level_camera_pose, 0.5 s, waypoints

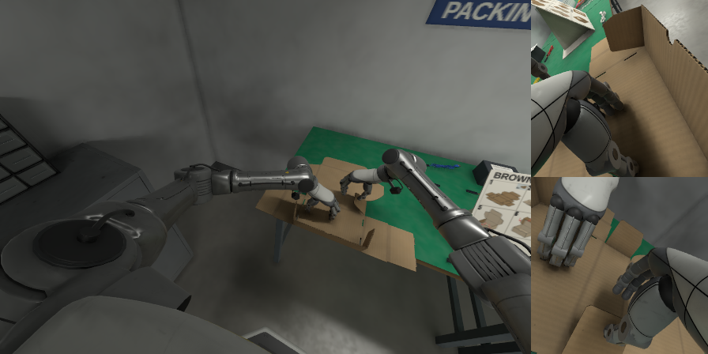R 362 617 517, -2 100 1, -83 -2 56, 45, tips 14 20 134, 25 81 136, 7 81 135, -11 82 132. L 218 653 446, 1 100 0, -97 1 26, 74, tips 11 -6 134, 25 -96 135, 6 -96 135, -11 -97 132. Base. Head 27 45. Camera 1471, 0 70 71, 100 0 0
R590654379498600501417498556045t500500500i500500500m500500500r500500500 L554663362501600500403501526074t500500500i500500500m500500500r500500500 B500500500 E500500

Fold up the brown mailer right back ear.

R585662382500600500415500553043t500502500 L554666362500600500403500526074t501497500m499494502
